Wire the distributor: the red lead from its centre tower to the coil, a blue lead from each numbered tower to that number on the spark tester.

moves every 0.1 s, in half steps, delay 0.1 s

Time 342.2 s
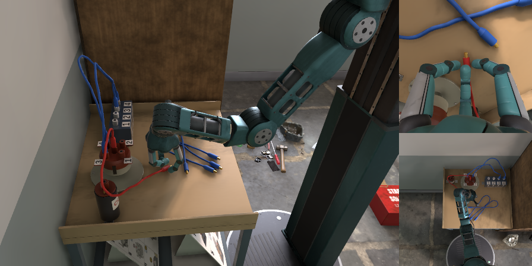C538 R482668425501600502528502404021t500480650i520512653m512493630e546628428

R498504488512486489500
R499502490509490493500t500498501
R501502496505494497500
R500500498502498498500
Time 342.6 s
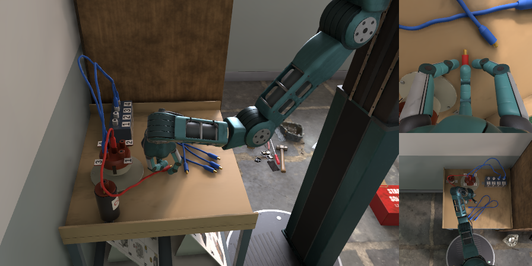C538 R482669423508599511537507407024t500476652i520512653m512493630e544626425

hold
hold
Rt500510500i492495500
Rt500512500i489493500
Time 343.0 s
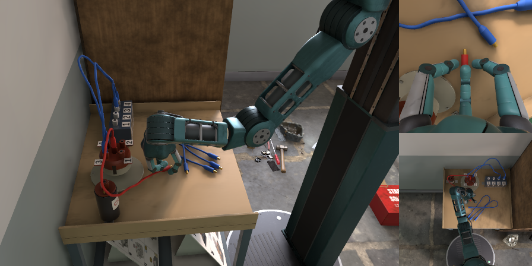C538 R482669423508599512537508408024t500476652i520512653m512493630e544626424

hold
Ri493496499
Rt500506499i490494497
Rt500509497i487492495
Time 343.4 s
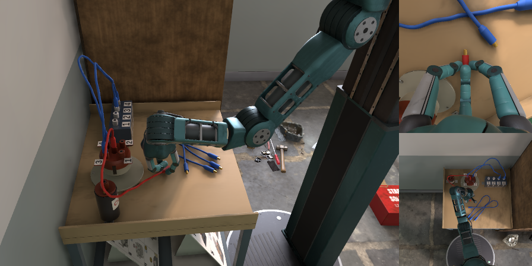C538 R482669423508599512537508408012t500485653i513508654m512493630e544626424

Rt500511496i484491493
Rt500513494i481489489
Rt500514492i480489487
Rt500515491i481489488
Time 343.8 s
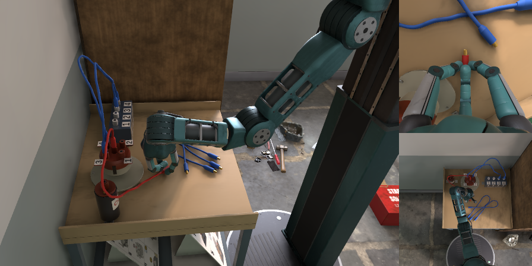C538 R482669423508599512537508408011t500486654i512507655m512493630e544626424

hold
hold
R500496500
R500490500500498502500
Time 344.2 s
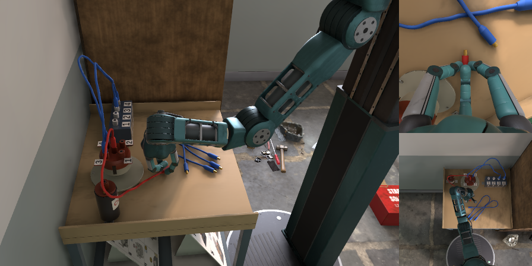C538 R482669423508599512537508408010t500486653i511506654m512493630e544626424

R500478498499498506500
R501470496496498512500
R501460492493500519500
R502456486488504527500
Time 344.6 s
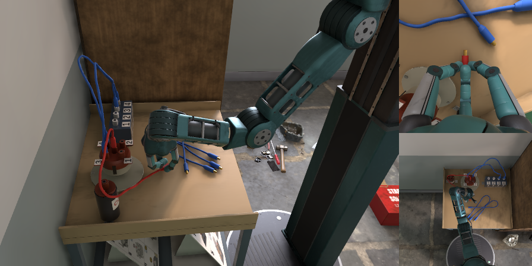C538 R481665423504599511538508408010t500486653i511506654m512493630e545627424

R499454480483508534500
R499458478479512537500
R497462475474516541500
R498462473472516541500
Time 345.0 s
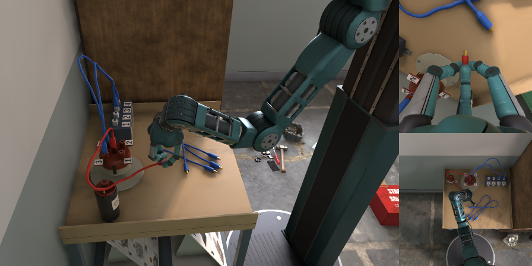C538 R481656419482598500532506405010t500486653i511506654m512493630e551631425

R498462471470516540500
R496464471468516540500
R496464471466516540500
R498464471467516538500
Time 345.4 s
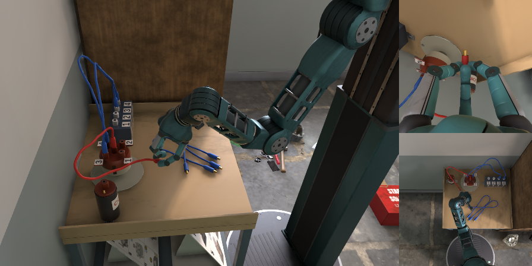C538 R479648413453587485520494402010t500486653i511506654m512493630e558635427

R498464471465516536500
R494466471463516535500
R486466468463514531500
R477466465468514528500
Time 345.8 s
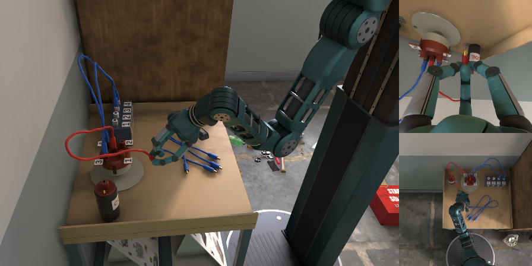C538 R478640406430566472513474404010t500486653i511506654m512493630e566639429

R461466458475512521500
R448468451482512516500
R435470445491510509500
R427474444495510503500
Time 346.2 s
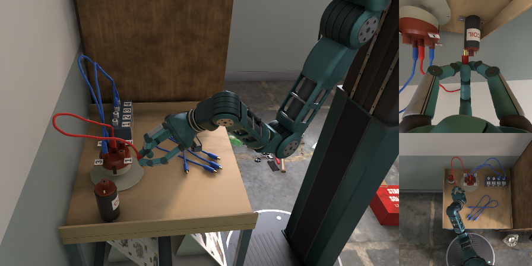C538 R470633398419549468510458410010t500486653i511506654m512493630e564637427

R430482450
R439492459500506500500
R455502472
R472506482
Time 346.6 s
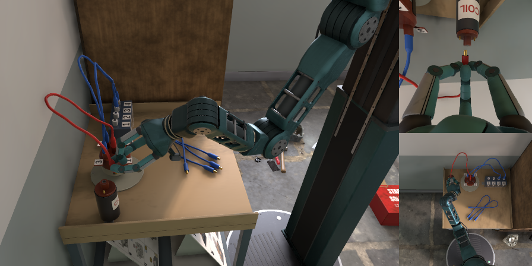C538 R456629388416547472506457410010t500486653i511506654m512493630e553630418

R485508490
R493506495
R498504500
R500502500500502500500
